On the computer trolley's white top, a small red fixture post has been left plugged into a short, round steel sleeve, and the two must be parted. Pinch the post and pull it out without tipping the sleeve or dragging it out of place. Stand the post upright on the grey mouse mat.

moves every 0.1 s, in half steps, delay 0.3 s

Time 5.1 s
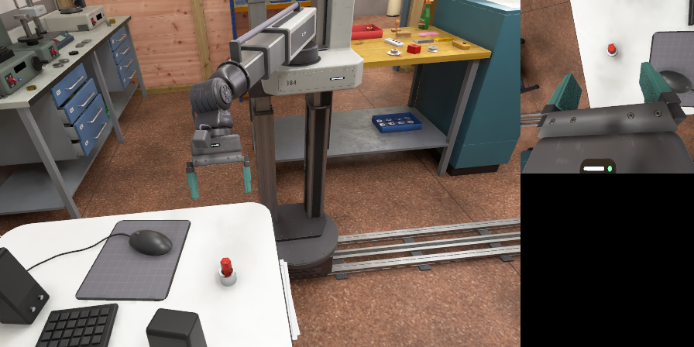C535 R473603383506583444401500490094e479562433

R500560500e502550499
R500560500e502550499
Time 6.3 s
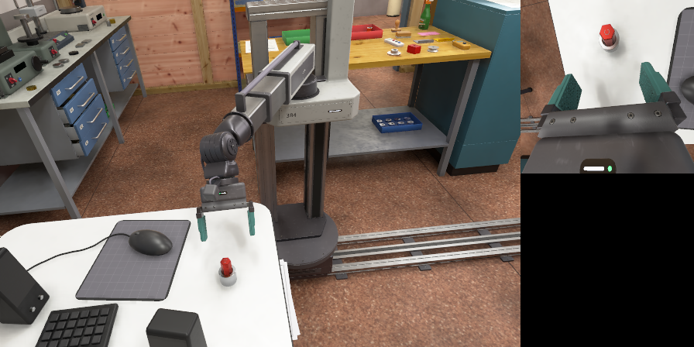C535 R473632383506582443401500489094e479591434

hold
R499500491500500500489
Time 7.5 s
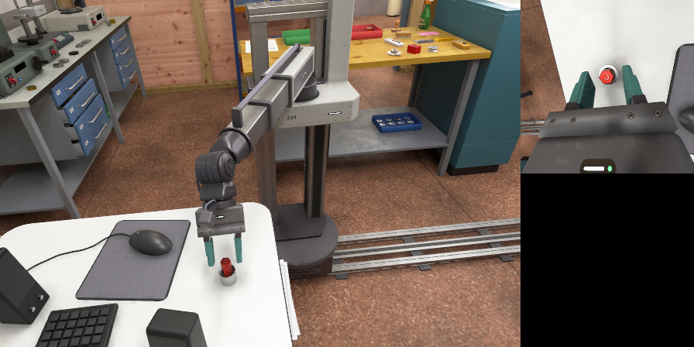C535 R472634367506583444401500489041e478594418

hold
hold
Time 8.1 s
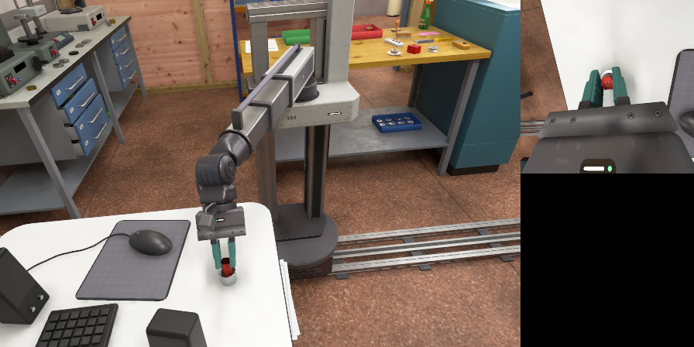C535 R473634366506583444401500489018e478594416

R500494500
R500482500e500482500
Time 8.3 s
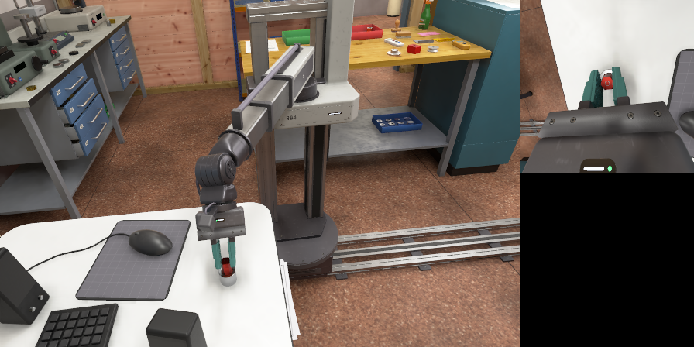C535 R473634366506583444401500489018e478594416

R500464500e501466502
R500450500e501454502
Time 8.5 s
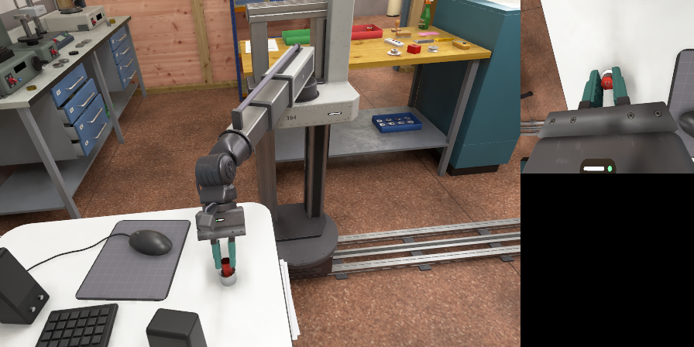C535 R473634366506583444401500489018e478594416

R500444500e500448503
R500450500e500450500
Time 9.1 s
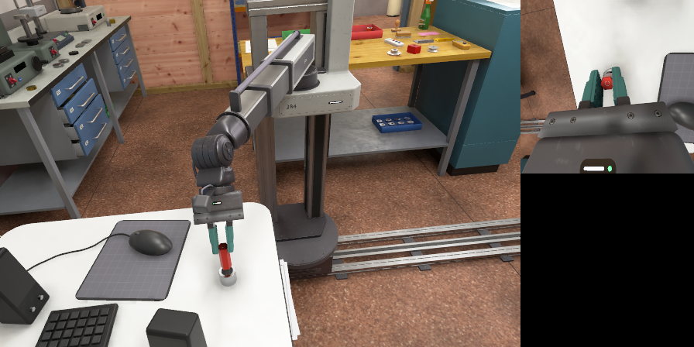C535 R473623366506583444401500489018e478583416

R487502499500506500500
R471500501500512500500
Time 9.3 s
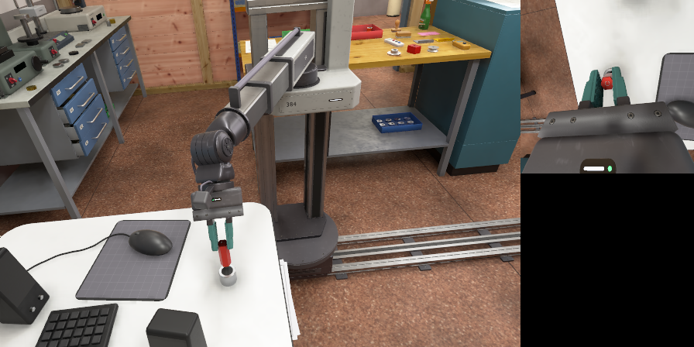C535 R473621366506583444401500489018e478581416

R448500500500520500500
R431500500500524500500
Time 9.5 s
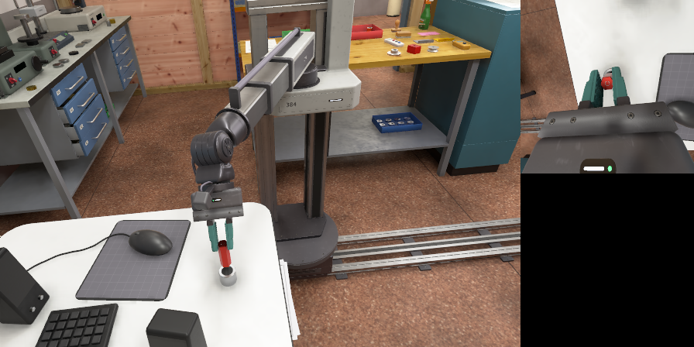C535 R473622366506583444401500490018e478581416

R414500500500530500500
R404500502500534500500
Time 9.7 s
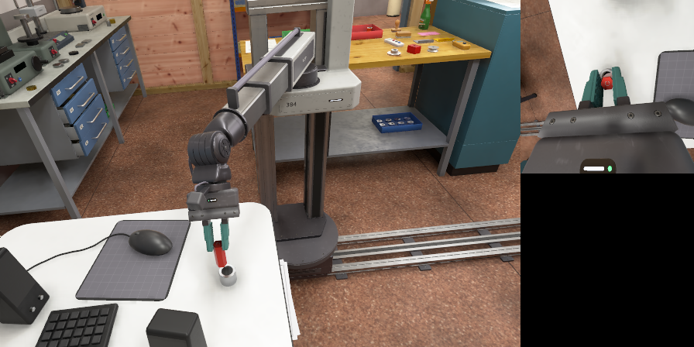C535 R469622366503583444400500494018e477581416

R400500505498536501500
R404500507500536503500
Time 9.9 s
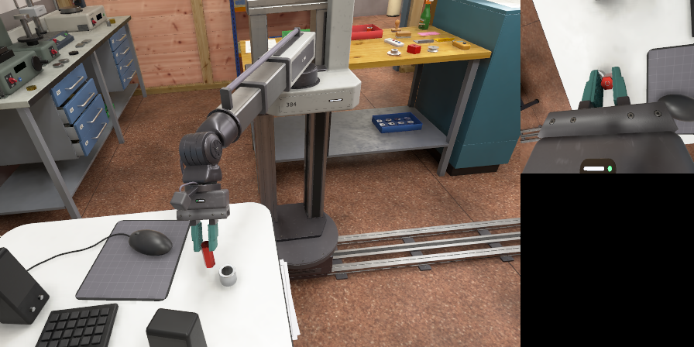C535 R462622366499583444400500503018e473581416

R411500507501534502500
R420500508500530500500
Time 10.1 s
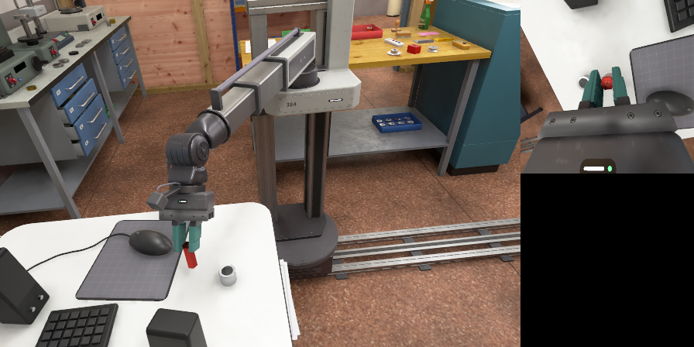C535 R452622366492583445401501515018e468581416

R439500507500524500500
R456500507500518500500
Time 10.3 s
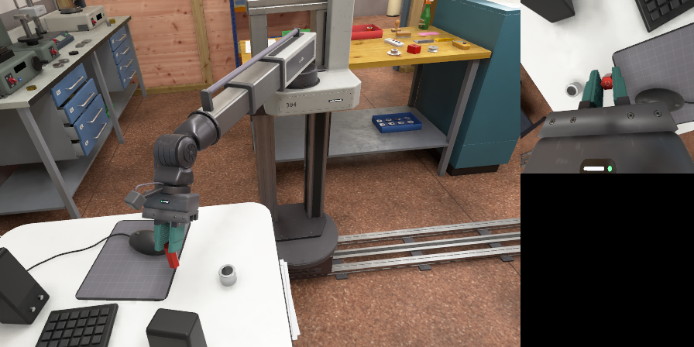C535 R443622366485583446404500527018e462581415

R480498502
hold
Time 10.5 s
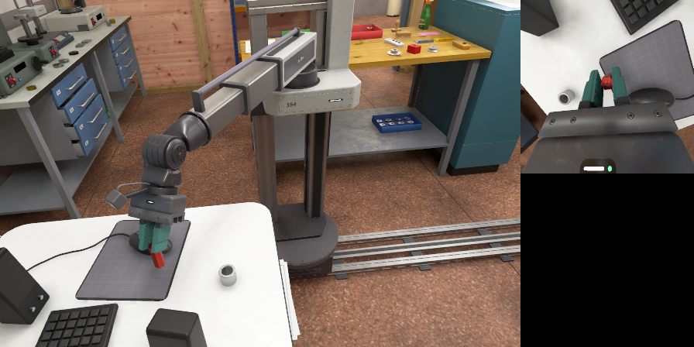C535 R436622367480583448407500536018e457581415

hold
hold
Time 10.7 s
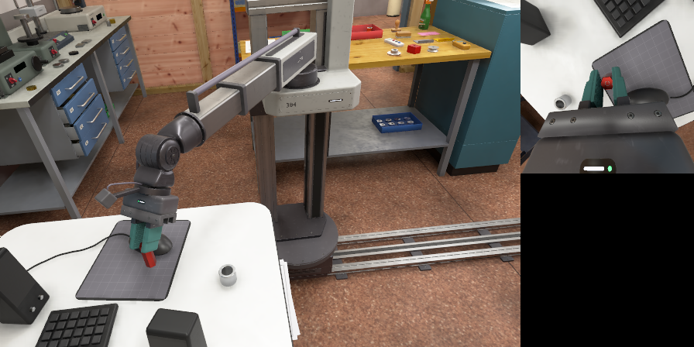C535 R432622368477583449409500541018e455581415

R500502500
R500512500e501512502
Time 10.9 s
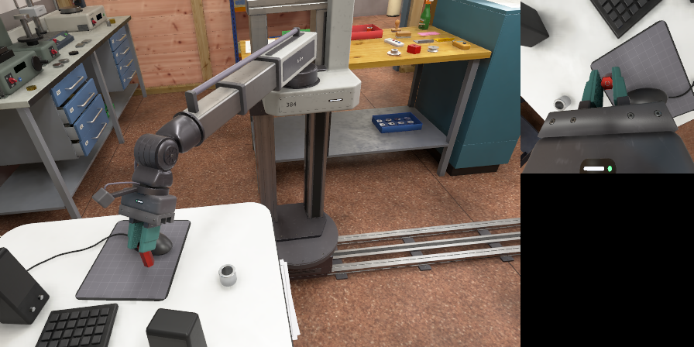C535 R431622368477583449409500541018e454581415

R500528500e501528502
R500544500e502542499
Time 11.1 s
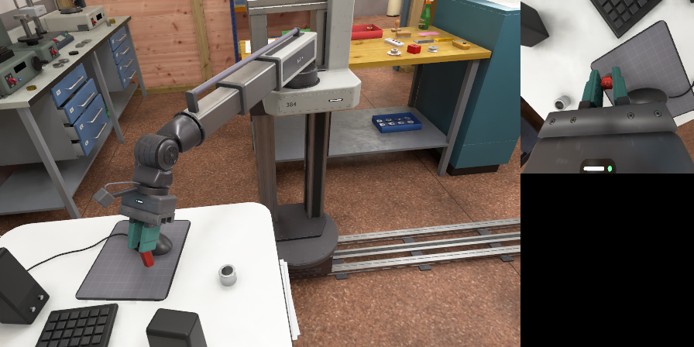C535 R432622368477583449409500541018e454581415

R500552500e502550499
R500550500e501550502
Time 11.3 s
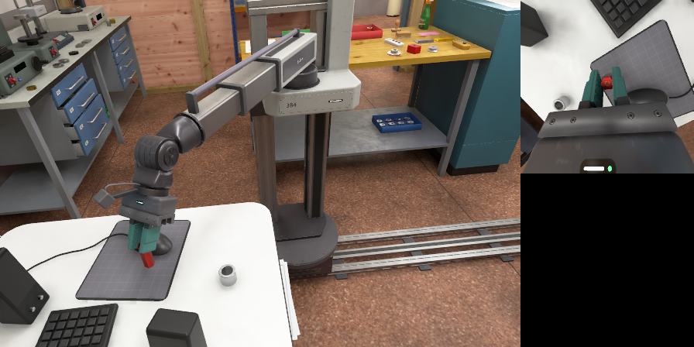C535 R431623368477583449409500541018e454582415

R500538500e501540502
R500520500e501520502
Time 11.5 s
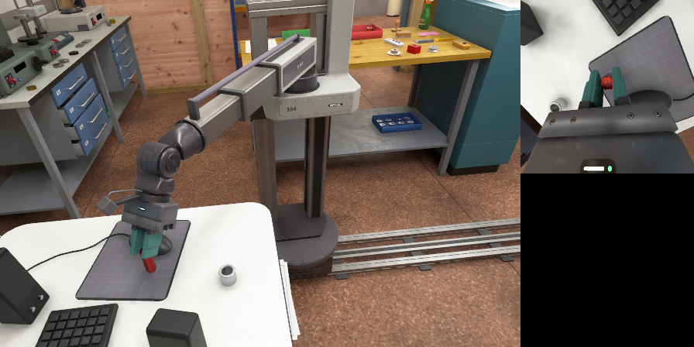C535 R432626368477583449409500541018e454586415

hold
hold
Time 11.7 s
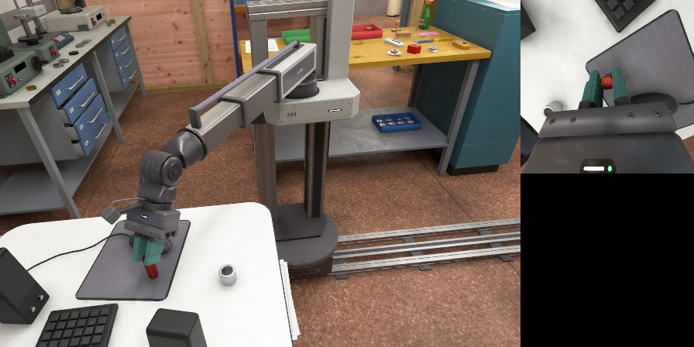C535 R431632368477583449409500541018e454591415

hold
R500500500500500500538
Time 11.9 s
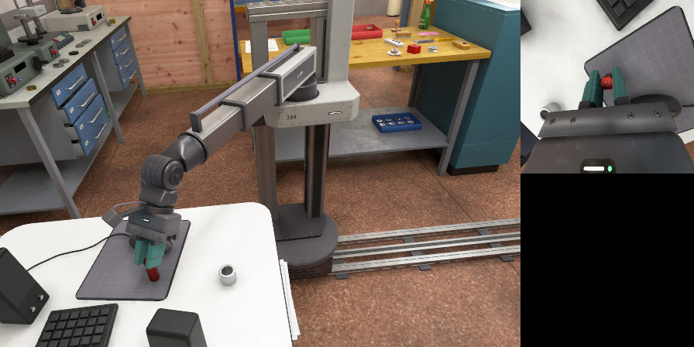C535 R432634368477583449409500541018e454593415

hold
hold
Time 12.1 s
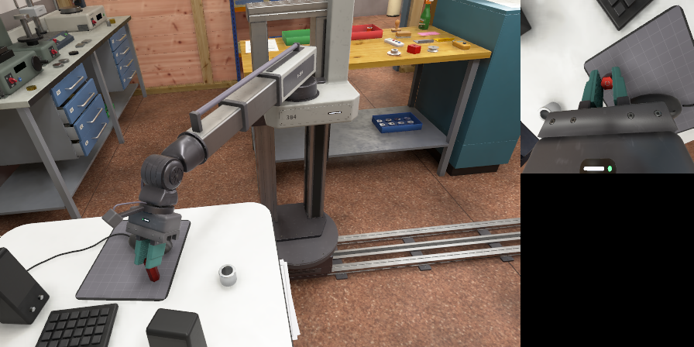C535 R432634368477583449409500541018e454593415

hold
hold
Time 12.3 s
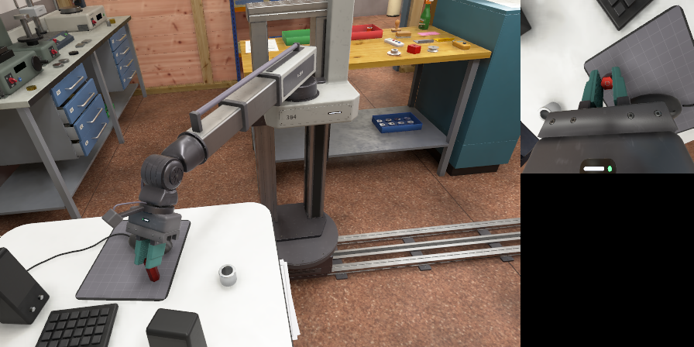C535 R432634368477583449409500541018e454593415

hold
hold
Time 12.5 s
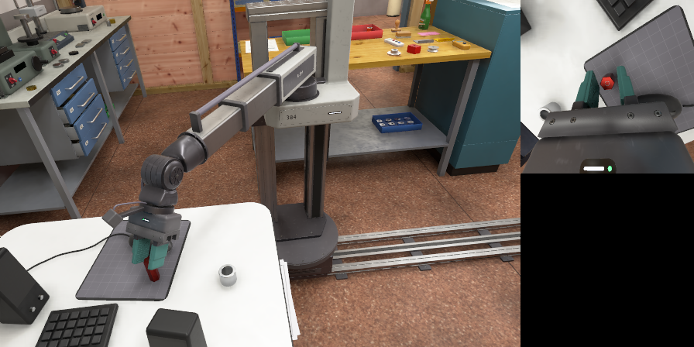C535 R432634368477583449409500541036e454593415

hold
hold
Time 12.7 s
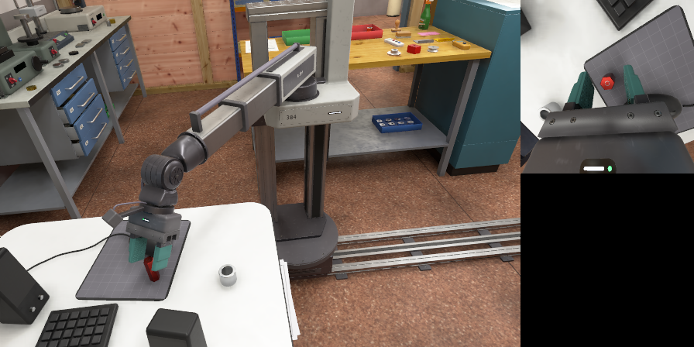C535 R432634368477583449409500541054e454593415

hold
R500496500
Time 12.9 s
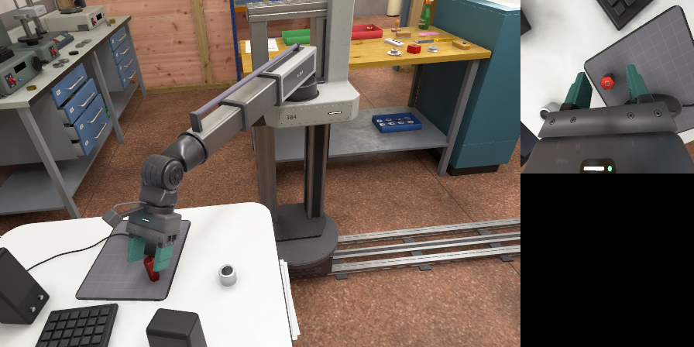C535 R432634368477583449409500541056e454593415

R500484500e502484499
R500466500e502468499
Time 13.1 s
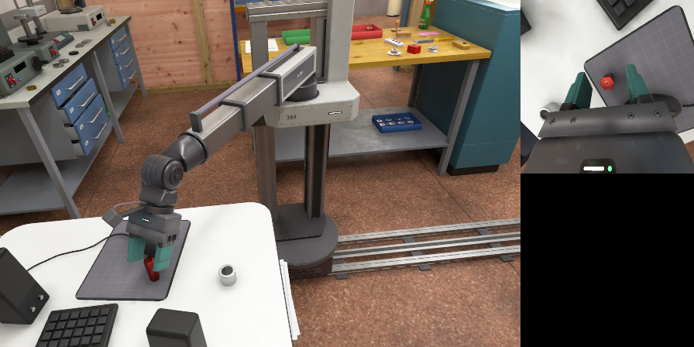C535 R432634368477583449409500541056e454593415

R500450500e501454502
R500440500e502450503
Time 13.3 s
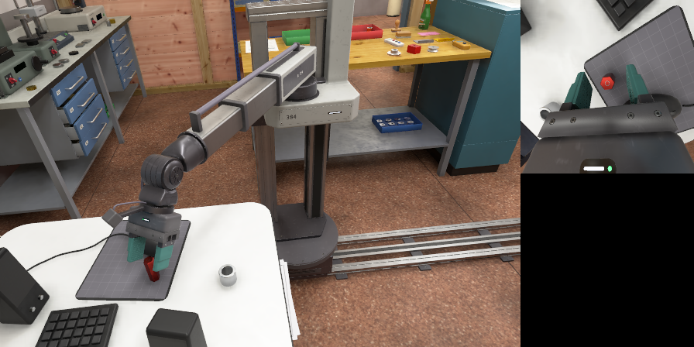C535 R432633368477583449409500541056e454593415

R500436500e503450505
R500438500e502450503
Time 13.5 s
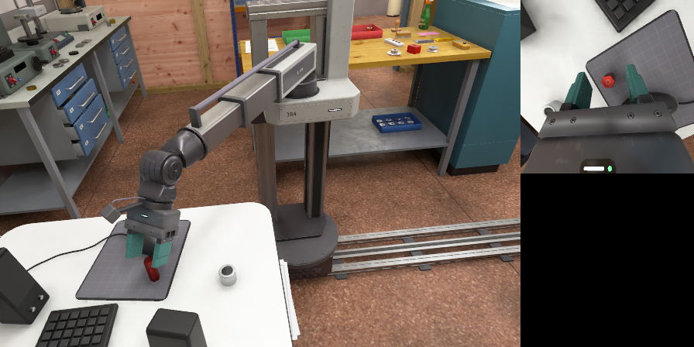C535 R432630368477583449409500541056e454590415

R500442500e501450502
R500452500e499452496
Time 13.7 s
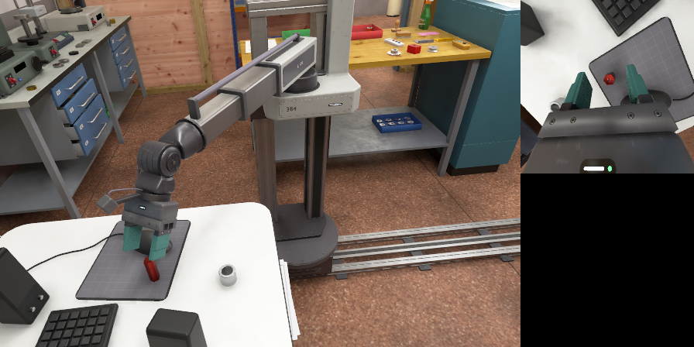C535 R432624368477582448409500541056e454585415

R500468500e498464494
hold
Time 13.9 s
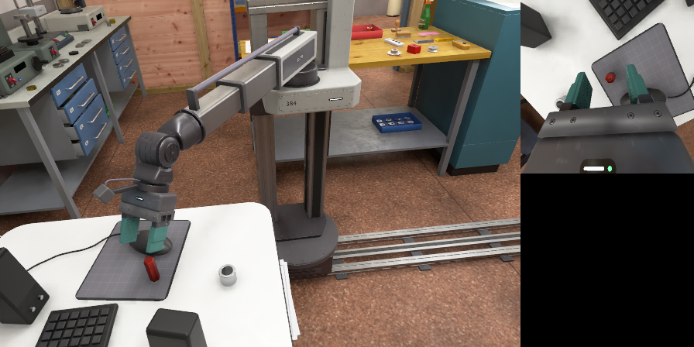C535 R432619368476582447409500541056e454580415

hold
hold
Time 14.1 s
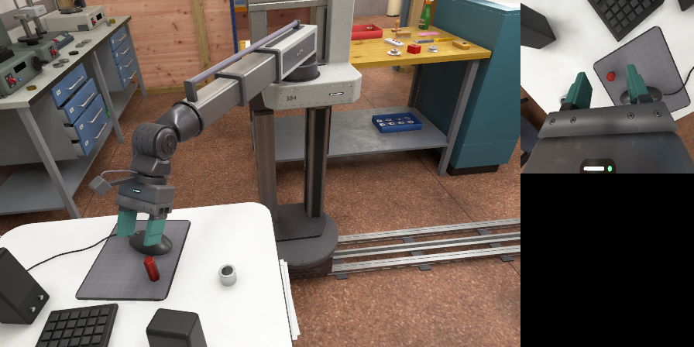C535 R432614368477583448409500541056e454575415

hold
hold
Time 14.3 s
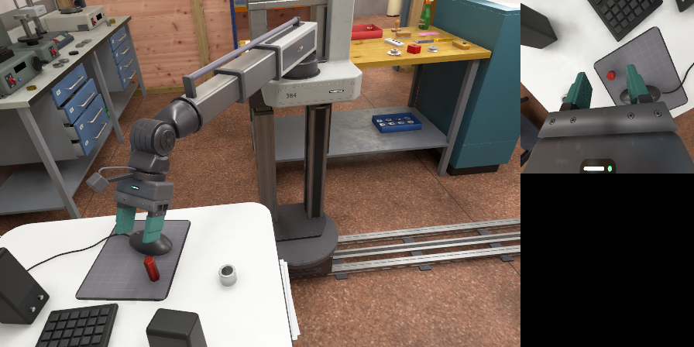C535 R432613368477583449409500541056e454573415

hold
hold
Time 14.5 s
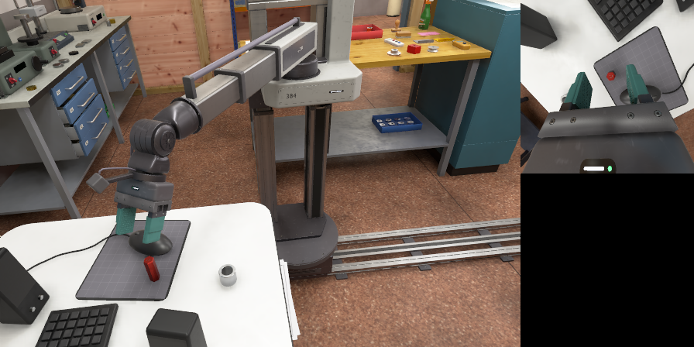C535 R432614368477583449409500541056e454573415

hold
hold
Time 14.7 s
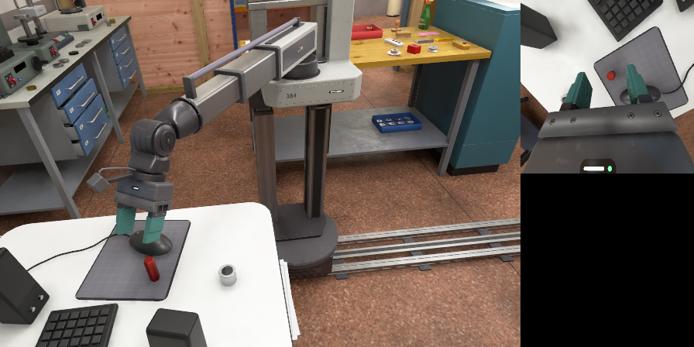C535 R432614368477583449409500541056e454573415

hold
hold
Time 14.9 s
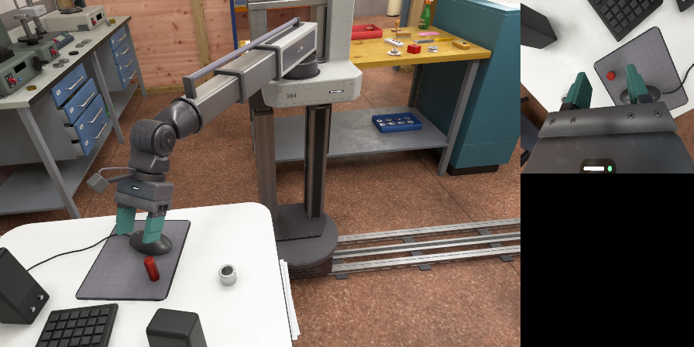C535 R432614368477583449409500541056e454573415

hold
hold
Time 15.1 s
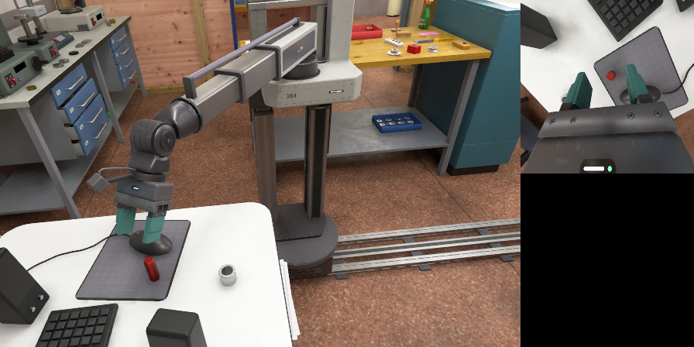C535 R432614368477583449409500541056e454573415

hold
hold
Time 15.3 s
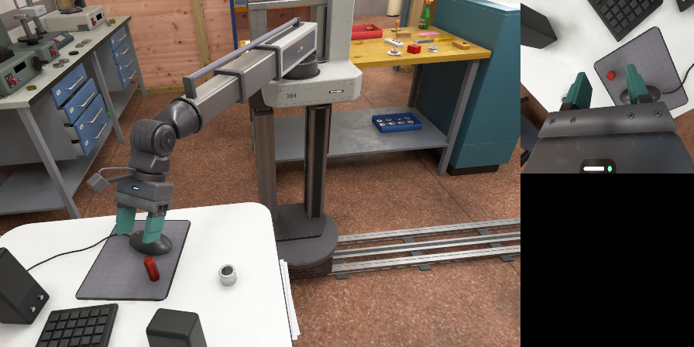C535 R432614368477583449409500541056e454573415

hold
hold
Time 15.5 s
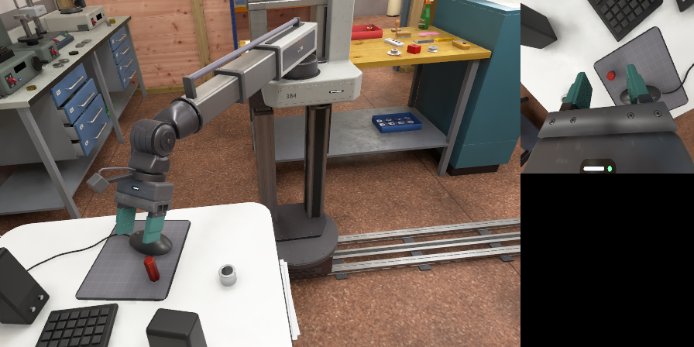C535 R432614368477583449409500541056e454573415

hold
hold
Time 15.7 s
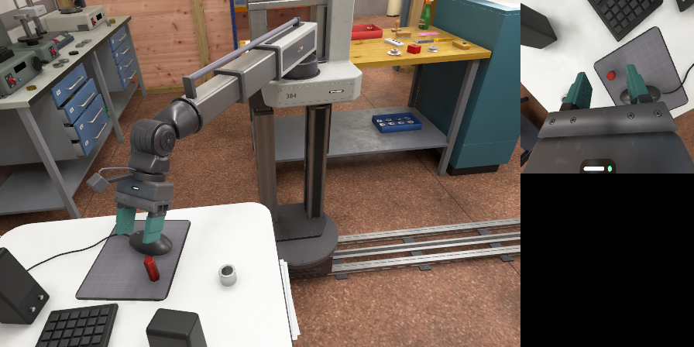C535 R432614368477583449409500541056e454573415

done
